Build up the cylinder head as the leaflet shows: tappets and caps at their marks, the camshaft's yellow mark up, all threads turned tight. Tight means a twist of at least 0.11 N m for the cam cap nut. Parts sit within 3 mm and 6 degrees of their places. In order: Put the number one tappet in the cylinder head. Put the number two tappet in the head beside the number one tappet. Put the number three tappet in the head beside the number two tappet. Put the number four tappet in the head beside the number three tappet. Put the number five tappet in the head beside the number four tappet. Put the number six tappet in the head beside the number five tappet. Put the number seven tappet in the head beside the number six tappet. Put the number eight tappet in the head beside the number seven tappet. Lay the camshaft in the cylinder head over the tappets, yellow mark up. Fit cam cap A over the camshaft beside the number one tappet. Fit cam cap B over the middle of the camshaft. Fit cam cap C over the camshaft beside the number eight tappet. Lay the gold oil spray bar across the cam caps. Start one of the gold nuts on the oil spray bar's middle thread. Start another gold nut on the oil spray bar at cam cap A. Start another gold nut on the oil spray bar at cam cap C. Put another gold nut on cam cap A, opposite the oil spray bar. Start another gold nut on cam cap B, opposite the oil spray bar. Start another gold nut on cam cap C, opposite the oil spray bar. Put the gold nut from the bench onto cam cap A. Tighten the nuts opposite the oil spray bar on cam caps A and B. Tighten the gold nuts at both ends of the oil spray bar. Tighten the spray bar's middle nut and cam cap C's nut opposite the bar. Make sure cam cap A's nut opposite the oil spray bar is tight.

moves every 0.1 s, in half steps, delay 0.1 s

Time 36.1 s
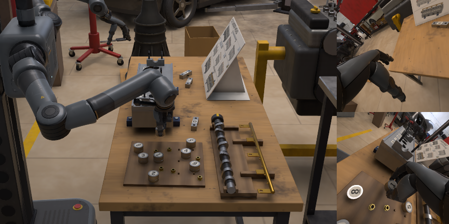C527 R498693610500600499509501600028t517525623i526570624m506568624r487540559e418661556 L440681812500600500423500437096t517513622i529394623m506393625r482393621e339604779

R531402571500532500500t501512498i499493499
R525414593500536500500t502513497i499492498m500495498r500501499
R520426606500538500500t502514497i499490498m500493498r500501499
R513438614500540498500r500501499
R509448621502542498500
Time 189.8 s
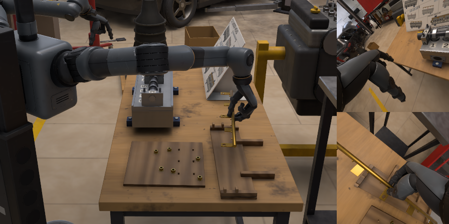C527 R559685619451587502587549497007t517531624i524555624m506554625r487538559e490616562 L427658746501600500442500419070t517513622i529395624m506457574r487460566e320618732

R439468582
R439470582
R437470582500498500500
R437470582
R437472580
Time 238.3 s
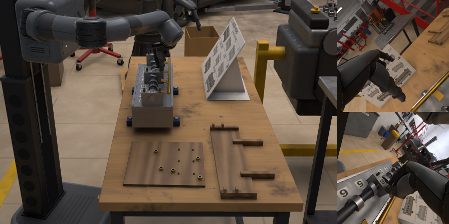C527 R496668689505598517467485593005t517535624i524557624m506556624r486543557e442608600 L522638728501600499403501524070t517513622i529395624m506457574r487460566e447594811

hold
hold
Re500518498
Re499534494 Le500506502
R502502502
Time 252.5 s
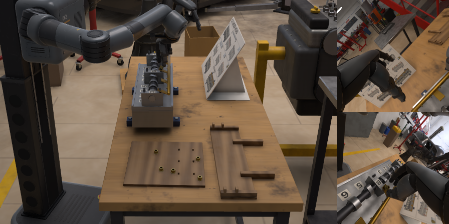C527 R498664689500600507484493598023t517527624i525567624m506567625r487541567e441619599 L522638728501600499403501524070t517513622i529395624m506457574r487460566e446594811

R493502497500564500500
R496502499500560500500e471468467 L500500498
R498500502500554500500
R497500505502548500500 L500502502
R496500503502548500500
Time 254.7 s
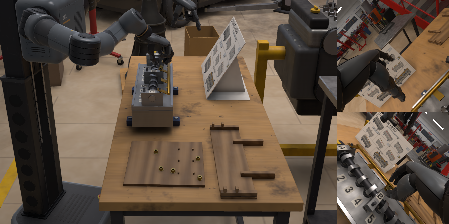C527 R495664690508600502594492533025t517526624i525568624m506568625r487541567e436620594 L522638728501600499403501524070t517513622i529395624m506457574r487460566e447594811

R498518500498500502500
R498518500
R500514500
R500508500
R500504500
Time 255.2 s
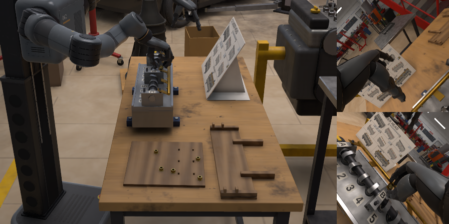C527 R495668690507600502594493533025t517526624i525568624m506568625r487541567e437620595 L522638728501600499403501524070t517513622i529395624m506457574r487460566e447594811

hold
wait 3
R500500498
hold
R500500498
hold
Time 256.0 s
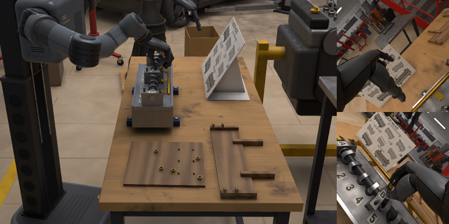C527 R495668689507600502594493533025t517526624i525568624m506568625r487541567e436621594 L522638728501600499403501524070t517513622i529395624m506457574r487460566e447594811

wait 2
Rt500506500i500496500m500494500
hold
Ri500496500
Rt500501499i500501500m500499499
Rt500506498i500498499m500497498r500500499
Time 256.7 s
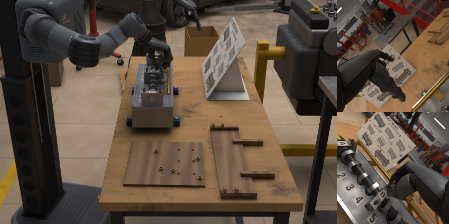C527 R495668689507600502594493533015t517531623i525564624m506562625r487541567e436621594 L522638728501600499403501524070t517513622i529395624m506457574r487460566e447594811

Rt500501500i500499500m500499500r500499500
Rt500503500m500499500
Rt501510497i500495499m500495498r500500498
Rt502520493i499490497m500490496r500500497
Rt500497501i500501501m500501501r500500501
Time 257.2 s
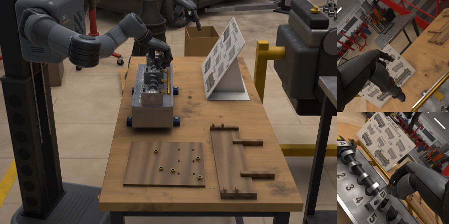C527 R495668689507600502594493533000t518543620i525558623m506556622r487540565e436621594 L522638728501600499403501524070t517513622i529395624m506457574r487460566e447594811

Rt499489504i500503502m500506503r500500502
Rt499487504
hold
Rt500498500
hold
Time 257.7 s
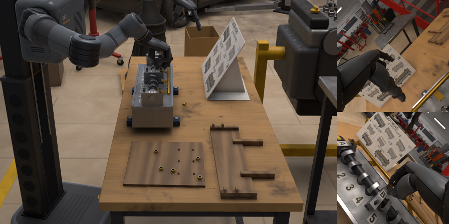C527 R495668689507600502594493533013t517532624i525561625m506562625r487540567e436621594 L522638728501600499403501524070t517513622i529395624m506457574r487460566e447594811

hold
hold
R500476498t500496500i500504500m500504500
R500454490
R497454458
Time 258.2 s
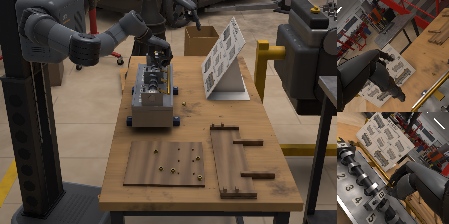C527 R495663688507600502594493533018t517529624i525564625m506564625r487540567e436618594 L522638728501600499403501524070t517513622i529395624m506457574r487460566e447594811

R496466423
R497478396498500502500e422466438
R498488382e408464439
R500494380499500504500e403466446
R500502380e404470459
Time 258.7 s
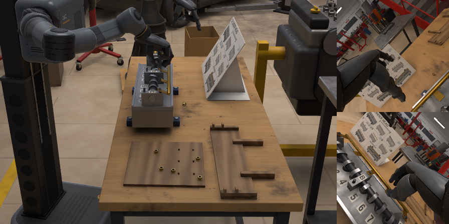C527 R494658661505600501594495533021t517528624i525565625m506565625r487540567e414609579 L522638728501600499403501524070t517513622i529395624m506457574r487460566e447593811

R500508380498500502500e406470468
R500514382498500502500
R500522382499500504500
R499532384
R499544394498500502500
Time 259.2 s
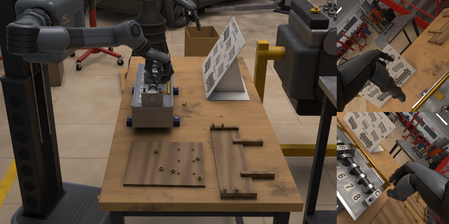C527 R494663628503600501594497533021t517528624i525565625m506565625r487540567e393603574 L522638728501600499403501524070t517513622i529395624m506457574r487460566e447594811

R499554408498500502500
R500560431498500502500
R501562453
R501554475
R500542490
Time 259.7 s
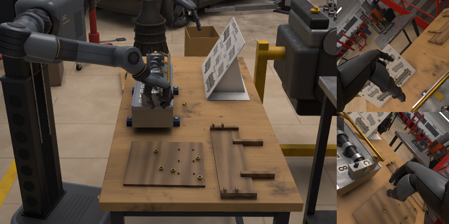C527 R494678611501600500594499533021t517528624i525565625m506565625r487540567e389606573 L522638728501600499403501524070t517513622i529395624m506457574r487460566e447594811

R500524498
hold
R498500500
hold
hold
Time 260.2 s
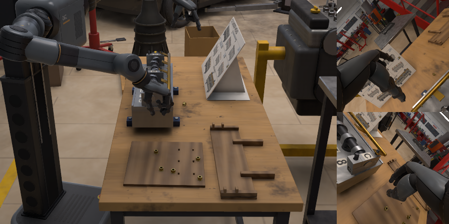C527 R493681611501600500594499533021t517528624i525565625m506565625r487540567e389607573 L522638728501600499403501524070t517513622i529395624m506457574r487460566e447594811

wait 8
L500520490498510500500t500498501i499508502
L502544479496520501500t500492502i499513502
L504564471496532501500t500488501i499515498
L504576462495542503500t500487501i499511495
L504586458493554504500i499510489
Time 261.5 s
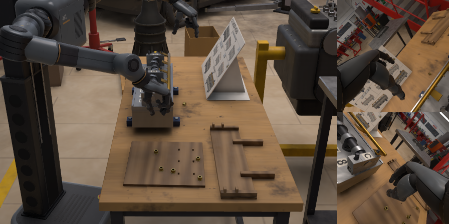C527 R493681611501600500594499533021t517528624i525565625m506565625r487540567e389607573 L522648723500600497409501542054t517505623i527411624m506457574r487460566e450598810

L503590456491560506500i499511486
L504582460491558506500t500498496i499511490
L505572464493554506500t500493491i499510495
L506568468495550505500t500488485i499509499
R500500500 L506566468495550505500t500490486i499506499e545536462
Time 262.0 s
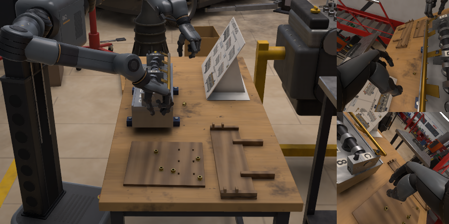C527 R493681611501600500594499533021t517528624i525565625m506565625r487540567e389607573 L523671712491599493443501582033t517491619i526428609m506457574r487460566e461607804

L505566466497552507500t500491492i500504500e551544451
L504570462497554507500t500491497e551554442
R500500498500500502500 L504578458498556509500t500495499i500501500
L505582456500556508500t500497500
L504576458499548506500t500497500
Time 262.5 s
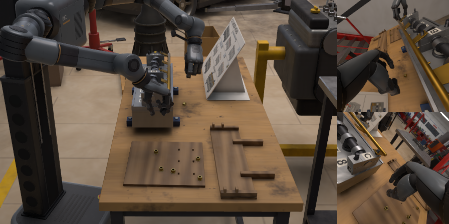C527 R493681611501600500594500533021t517528624i525565625m506565625r487540567e390607573 L524691701481598497489501599017t517478607i526433609m506457574r487460566e475623786

L503566465501536504500t500498500
R500500502 L501552475500526502500t500498499i500503499
L501536484500516502500t500499500i500499500
L502520491500508500500t500499500i500499500
L502506498
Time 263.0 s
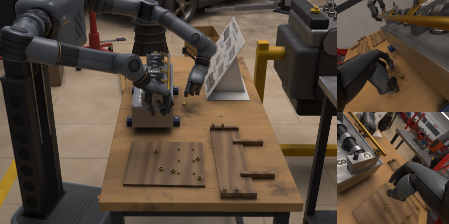C527 R494681611501600500594500533021t517528624i525565625m506565625r487540567e390607573 L524705694476597503516501599013t517475607i526434609m506457574r487460566e479633770

hold
hold
L491510504502498502500
L483522506502496502500e496500511
L484528503e495504507
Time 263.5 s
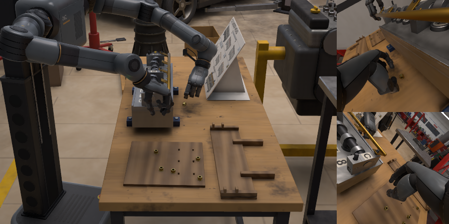C527 R494681611501600500594500533021t517528624i525565625m506565625r487540567e390607573 L523707694476597504516500599013t517475607i526433609m506457574r487460566e478633772

R498500500 L490524502e498508500
L494520499
L496512501
L498506500
hold
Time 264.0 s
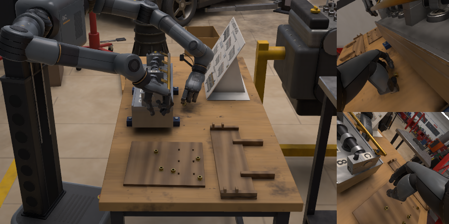C527 R493681611501600500594500533021t517528624i525565625m506565625r487540567e390607573 L521713695476597503515500599013t517475607i526433609m506457574r487460566e478635772

hold
hold
L498506500
L498514500
L496516501
L496512501498498500500
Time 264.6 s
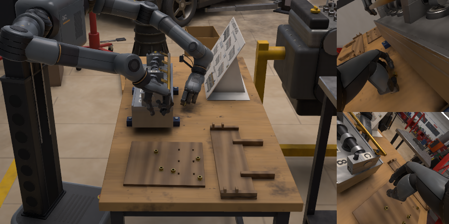C527 R493681611501600500594500533021t517528624i525565625m506565625r487540567e390607573 L521715695476597503515500599013t517475607i526433609m506457574r487460566e478636771

L498510500
L498506500500500500500
L498504500
hold
hold
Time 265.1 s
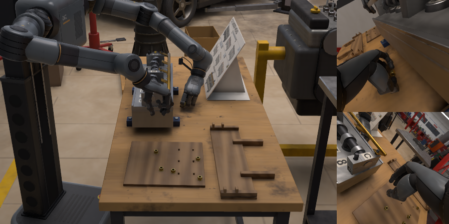C527 R493681611501600500594500533021t517528624i525565625m506565625r487540567e390607573 L520717695476597503515501599013t517475607i526433609m506457574r487460566e477637771

hold
Lt500495500i500505500
hold
Li500505500
Li500505500
Lt500499500i500505500
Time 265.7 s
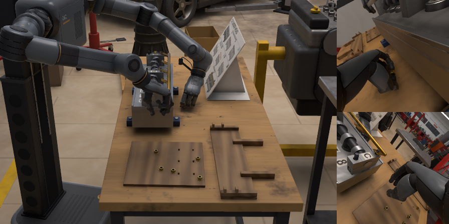C527 R493681611501600500594500533021t517528624i525565625m506565625r487540567e390607573 L520717695476597503515501599005t518470608i525439609m506457574r487460566e477637771

Lt500499500i500505500
Lt500498500i500505500
Lt500497500i500505500
Lt500496500i500505500
Lt500499499i500501499
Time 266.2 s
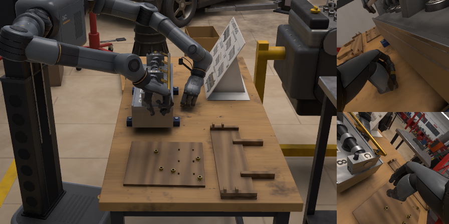C527 R493681611501600500594500533021t517528624i525565625m506565625r487540567e390607573 L520717695476597503515501599000t517468608i525445610m506457574r487460566e477637771

Lt501497498i500502497m500500498r500500498
Li500503497m500500497r500500497
Lt501496499i500504498m500500497
Lt500496499m500500497r500500497
Lt500497499i500503499m500500497r500500497
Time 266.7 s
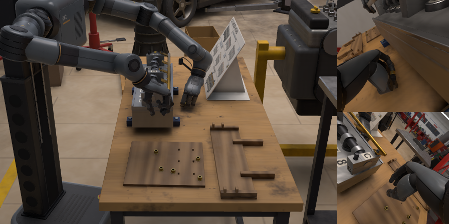C527 R493681611501600500594500533021t517528624i525565625m506565625r487540567e390607573 L520717695476597503515501599000t518467607i525445609m506457571r487460563e477637771

Lm500500497
Lm500499498r500499498
L500498498r500499500
L502494500
L502488500
L504484499
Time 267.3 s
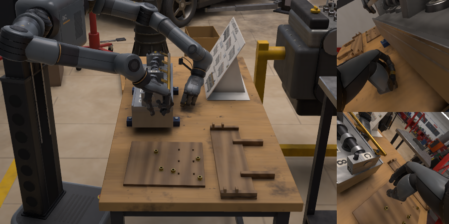C527 R493681611501600500594500533021t517528624i525565625m506565625r487540567e390607573 L520716695476597503515501599000t517467607i525445609m506456568r487459561e477637771

L504482499
L506478499
L504482499
hold
hold
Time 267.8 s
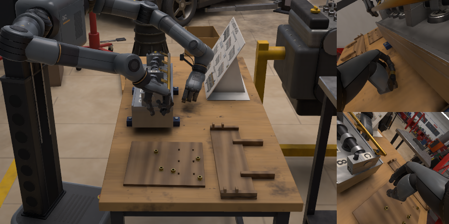C527 R493681611501600500594500533021t517528624i525565625m506565625r487540567e390607573 L522711694476597503515501599000t517467607i525445609m506456568r487459561e478635772

L500500502
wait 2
L498474502500498500500
L499446506500496500500e501468524
L498424519500492500500e496452542
L493414534500490500500
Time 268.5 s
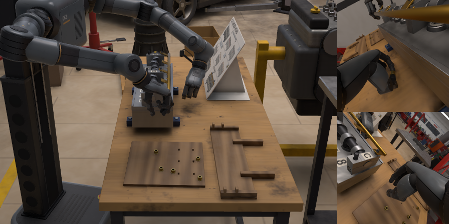C527 R493681611501600500594500533021t517528624i525565625m506565625r487540567e390607573 L522704696476597502512501599000t517467607i525445609m506456568r487459561e477629777

L486412562500486500500
R500498502 L483418587500484502500
L479438606498482502500m500500501
Re500498500 L475460615498480502500i500504498r500500499e432450587
L474480622500478502500t501496499m500500499e428450576
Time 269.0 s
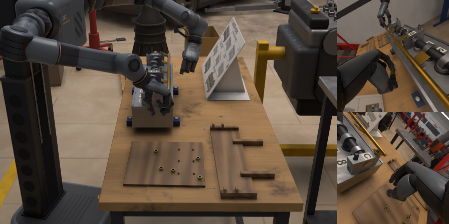C527 R494681611501600500594500533021t517528624i525565625m506565625r487540567e390607573 L517683717476597498497501600000t517467607i525445609m506456568r487459561e464615801

L475492626500478502500i500505498m500500498r500500498
R500500498 L476508623500480502500r500499498
R500500498 L476518621500480502500m500500498
L476530621500480502500i500504498
L478540619500480500500t501497499i500503498m500500501
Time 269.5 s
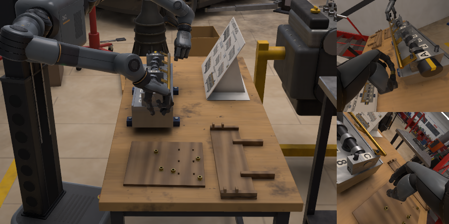C527 R494681611501600500594500533021t517528624i525565625m506565625r487540567e390607573 L511684751477597493477501597000t517468608i525446609m506456566r487458559e444605815

L478552613500480500500r500501501
L479564604502482502500m500500502r500501502
L484572589502486502500
L488576570500488500500
L491572545500490500500
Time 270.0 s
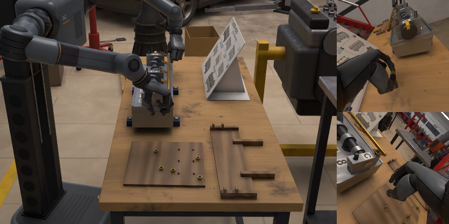C527 R493681611501600500594499533021t517528624i525565625m506565625r487540567e390607573 L506701778478597490461501592000t518468608i525446609m506456568r487459560e439606818

L495564524500492500500
L498550509e513520495
L498534502
L502516500
L500506500
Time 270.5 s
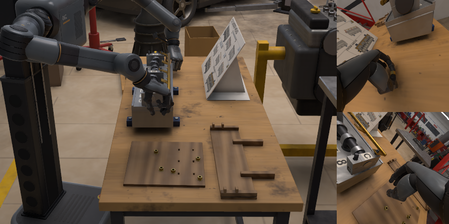C527 R494681611501600500594500533021t517528624i525565625m506565625r487540567e390607573 L505715783478597488457501590000t518468608i525446609m506456568r487459560e442612817

hold
hold
R500500502
hold
hold
L500498498
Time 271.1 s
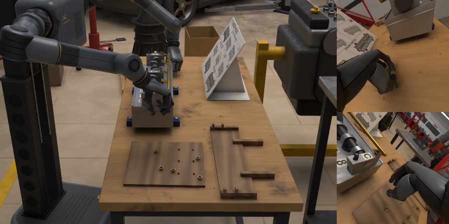C527 R494681611501600500594500533021t517528624i525565625m506565625r487540567e390607573 L505715783478597489457501590000t518468608i525446609m506456568r487459560e442612817

hold
hold
hold
L502506500502500500500
R498500498 L504510499
L502510500
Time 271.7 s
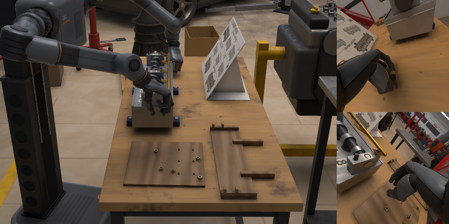C527 R493681611501600500594500533021t517528624i525565625m506565625r487540567e390607573 L505716783479597489457501590000t518468608i525446609m506456568r487459560e442612817

L500508500
hold
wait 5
L498500500
hold
hold
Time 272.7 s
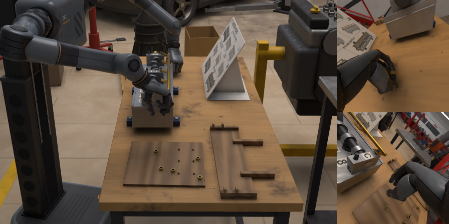C527 R493681611501600500594500533021t517528624i525565625m506565625r487540567e390607573 L505717783479597489457501590000t518468608i525446609m506456568r487459560e442613817

hold
Lt500498499i500501499
R502498502 Lt500501500i500501500
Li500499500
R500500500 Lt500502500i500498500
Lt500503500i500497500
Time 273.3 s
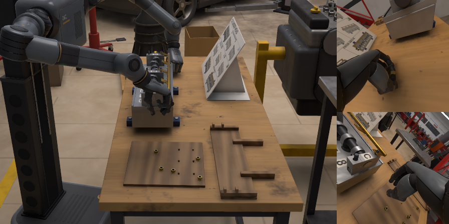C527 R494681611501600500594500533021t517528624i525565625m506565625r487540567e390607573 L505717783479597489457500590002t517469608i525445609m506456568r487459560e442613817

Lt500503500i500497500
Lt500508501i501490500m500500503r500501502
Lt500507500i501489500m500501505r500501504
Lt500504500m500500505r500501505
Lm500500504
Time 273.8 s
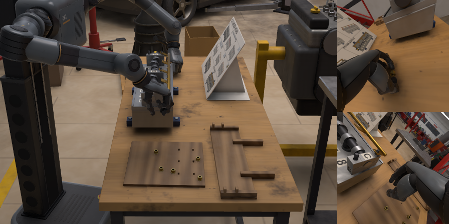C527 R493681611501600500594500533021t517528624i525565625m506565625r487540567e390607573 L505717783479597489457500590015t517477608i526433609m506456572r487460564e442613817

Lt500499500r500500502
Lr500500501
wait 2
L500496500
L502492502
L504484501
L505478503
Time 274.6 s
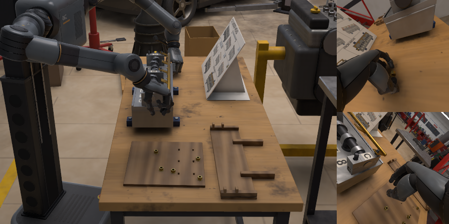C527 R493681611501600500594500533021t517528624i525565625m506565625r487540567e390607573 L505716783479597489457500590015t517476608i526432609m506456574r487460566e442612817

L507472503
L507470503
L505472503
L505478503
L502486502
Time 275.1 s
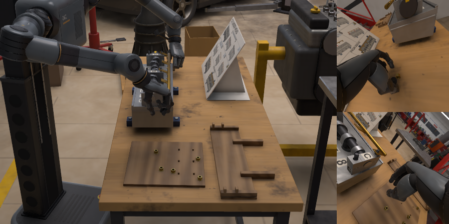C527 R493681611501600500594500533021t517528624i525565625m506565625r487540567e390607573 L507709784479597489457500590015t517476608i526432609m506456574r487460566e441609817

L502494500
hold
hold
hold
L500502498499530504500
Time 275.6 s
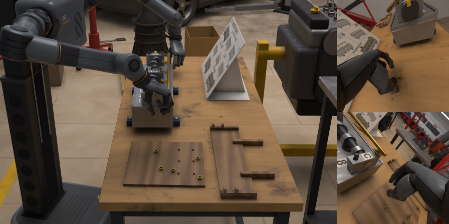C527 R494681611501600500594500533021t517528624i525565625m506565625r487540567e390607573 L507707784479597489457500590015t517476608i526432609m506456574r487460566e440608817

L499504494498558509500
L502506491498570511500
L500506490500570510500e562542463
R500500498 L498506490500570512500
L498504490502570512500
